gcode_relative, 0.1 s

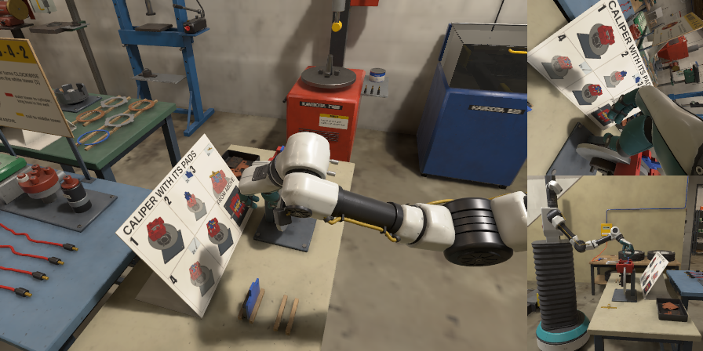R 551 -495 1014, -14 -38 -91, 93 -36 1, 23, tips 15 28 124, 24 65 125, 6 65 125, -10 40 66, -21 39 60. Base. Camera 564 30 1490, -3 -80 -60, -100 6 -4

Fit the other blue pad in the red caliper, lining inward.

G91 G1 X5.7 Y17.9 Z-14.8 A-0.5 B0.5 C0.3 S22.7
